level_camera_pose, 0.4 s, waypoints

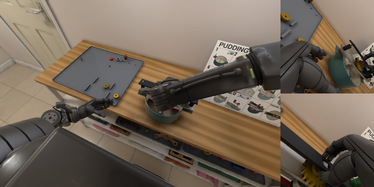R 119 435 330, 13 96 23, 42 -26 87, 26, tips 12 23 103, 20 60 105, 5 62 105, -8 36 47, -18 35 42. L -140 460 260, 99 3 -12, -10 -36 -93, 81, tips 13 10 103, 18 -89 104, 3 -90 105, -11 -90 102, -24 -88 86. Base. Camera 586, 0 81 59, 100 0 0
R530609332513596523542474587026t500500500i500500500m500500500r500500500l500500500 L465615315599503488490464407081t500500500i500500500m500500500r500500500l500500500 B500500500

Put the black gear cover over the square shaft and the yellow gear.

R530608332513597522542474587011t502518495i498489497m499488496r500499500l501499501
